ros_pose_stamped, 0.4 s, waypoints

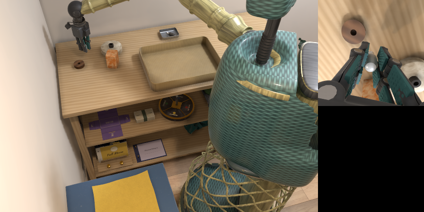R 934 -344 106, 1 0 -100, -26 -97 0, 18. Base. Camera 167 898 1201, 18 -64 -75, -96 -26 0
pose: {position: {x: 0.9343, y: -0.3438, z: 0.1064}, orientation: {x: -0.992, y: 0.129, z: -0.003, w: 0.001}}
gripper: {position: 0.0183}
base: {forward: 0.0000, left: 0.0000, turn_left: 0.000}

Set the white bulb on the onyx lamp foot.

pose: {position: {x: 0.8592, y: -0.4419, z: 0.1058}, orientation: {x: -0.999, y: 0.032, z: 0.003, w: 0.002}}
gripper: {position: 0.0141}
base: {forward: 0.0001, left: 0.0000, turn_left: 0.001}
